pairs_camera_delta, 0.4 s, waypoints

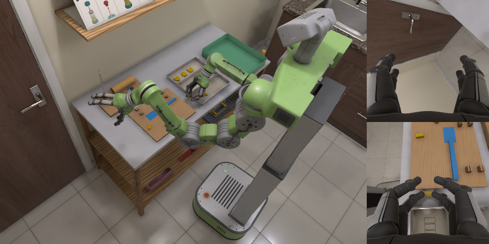R 49 -149 1664, -51 78 35, -69 -62 37, 25, tips 18 -20 146, 18 20 147, -18 16 147, -18 -15 147. L -333 -49 1204, -80 25 54, 57 58 58, 126, tips 18 74 147, 18 -74 147, -18 -74 147, -18 74 147. Base. Camera 2190, 8 -58 -81

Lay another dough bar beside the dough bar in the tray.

R: position x=+47 y=-34 z=+33 rotation rx=+0.3 ry=-0.4 rz=-1.3 grip=-1 index index_x=+0 index_y=+0 index_z=+0 middle middle_x=+0 middle_y=-6 middle_z=-2 ring ring_x=+0 ring_y=+6 ring_z=-2 | L: position x=+0 y=+0 z=+0 | base forward=+0 left=+0 turn_left=+0.0
